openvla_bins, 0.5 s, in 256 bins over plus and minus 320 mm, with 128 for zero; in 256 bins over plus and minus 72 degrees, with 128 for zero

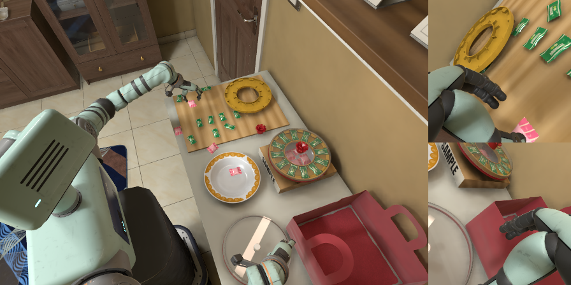R 171 318 706, 5 55 84, 70 -61 36, 81, tips 13 -10 103, 18 89 104, 3 90 105. L -102 -205 1202, 5 56 83, -97 22 -9, 44, tips 13 -11 104, 18 -67 105, 3 -67 105. Base. Camera 955, -5 -55 -84

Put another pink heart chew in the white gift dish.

128 128 128 128 128 128 255 128 128 128 128 128 128 128 128 128 125 126 137 128 123 120 139 128 128 128 128 128 128 128 128 128 128 128 128
